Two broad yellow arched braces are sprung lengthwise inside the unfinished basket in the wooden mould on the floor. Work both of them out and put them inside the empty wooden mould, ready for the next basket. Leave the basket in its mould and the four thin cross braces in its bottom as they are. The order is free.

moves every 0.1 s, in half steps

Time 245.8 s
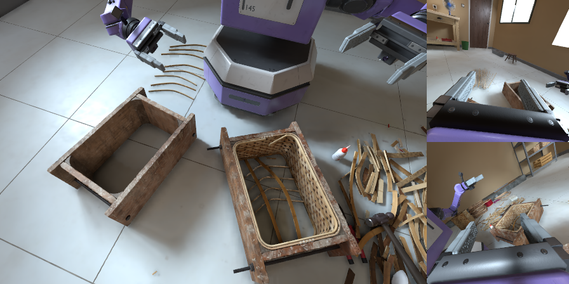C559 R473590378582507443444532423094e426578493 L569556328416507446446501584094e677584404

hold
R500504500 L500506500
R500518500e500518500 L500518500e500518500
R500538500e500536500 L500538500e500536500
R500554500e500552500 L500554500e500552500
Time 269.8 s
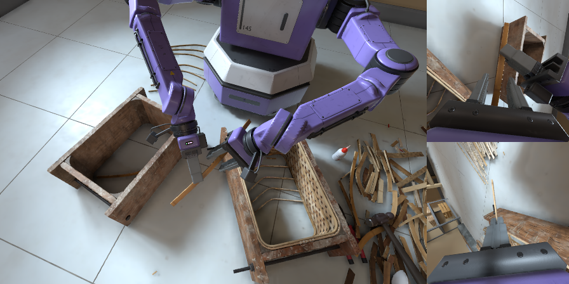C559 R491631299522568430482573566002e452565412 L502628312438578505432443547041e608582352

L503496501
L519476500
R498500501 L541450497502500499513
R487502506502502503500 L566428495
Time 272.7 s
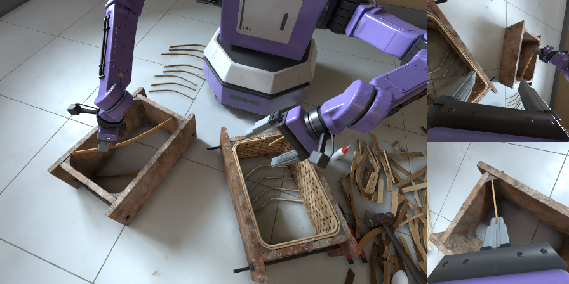C559 R411648332455587483479508597002e448562416 L529607311438579506432443546094e631573356

R501588502
R501604502
R499612503
R499614503
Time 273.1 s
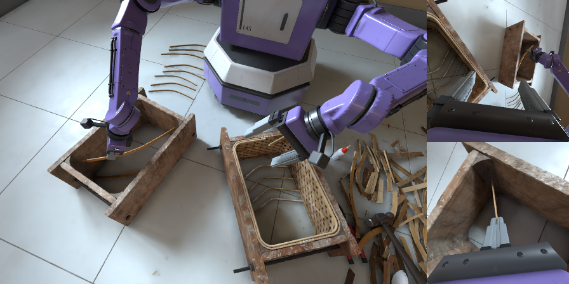C559 R411665333455587483479508597002e449572412 L529607311438579505432443546094e631573356

R499612503
R499602503
R500586500
R500566500
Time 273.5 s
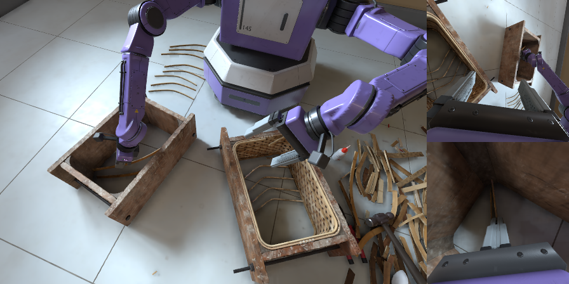C559 R411684333455587483479508597002e451586409 L529608311438579505432443546094e631573356

R500548500
R500530500
R500516500500500500514
hold
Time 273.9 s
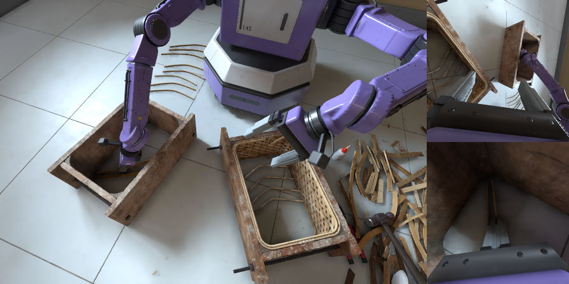C559 R411691333455587483479508597003e453593408 L529607311438579505432443546094e631573356

hold
hold
hold
hold
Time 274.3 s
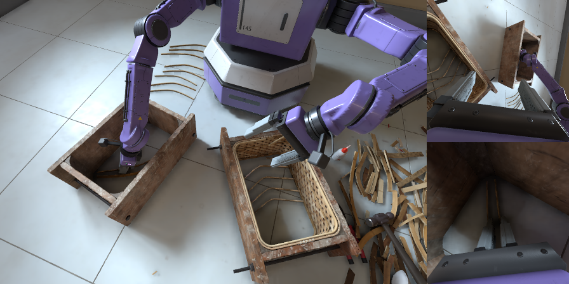C559 R411691333455587483479508597016e453593408 L529607311438579506432443546094e631573356

hold
R500478500
R500454500
R499422498
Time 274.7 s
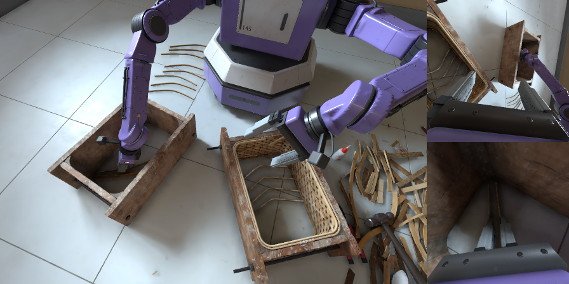C559 R411686333455587482479508597016e452590409 L529607311438579506432443546094e631573356

R500406500e487418509
R500390500
R500382500
R500378500
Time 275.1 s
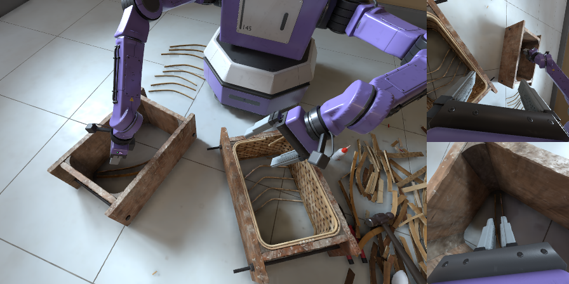C559 R411667333454587482479509597016e449574411 L529608311438579506432443546094e631573356

R500376500500500500518
R507376503
R513380506500500500539
R523388509
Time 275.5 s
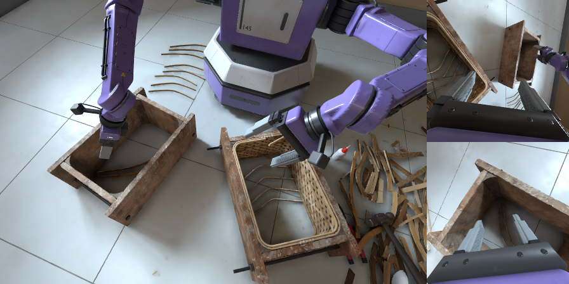C559 R413645334454587482479509597072e448560417 L529607311438579506432443546094e631573356

R531400511502500499531
R531418511
R525438510
R515464504e513474508
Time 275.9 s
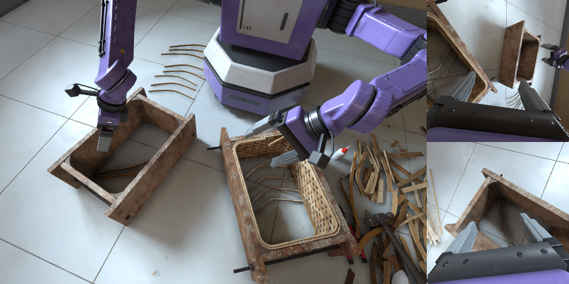C559 R418631336455587482478509597094e449550422 L529608311438579506432443546094e631573356

R507484503
hold
hold
hold
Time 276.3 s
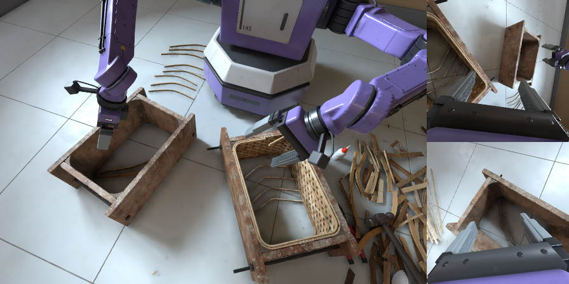C559 R418630336455587482478508597094e450548422 L529607311438579506432443546094e631573356

hold
hold
hold
hold
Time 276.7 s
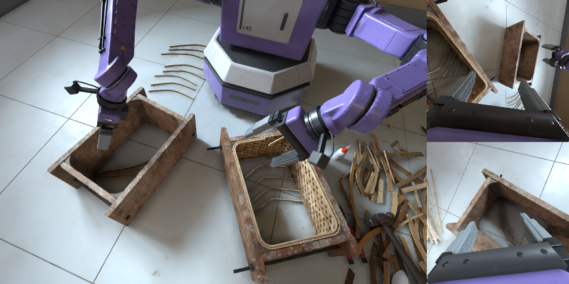C559 R418630336455587483479508597094e450549422 L529607311438579506432443546094e631573356

hold
hold
hold
hold
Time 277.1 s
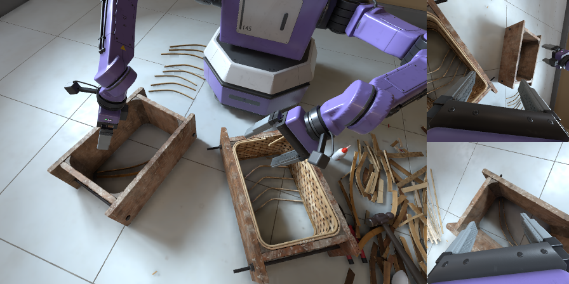C559 R418630336455587483479508597094e450549422 L529607311438579506432443546094e631573356

done
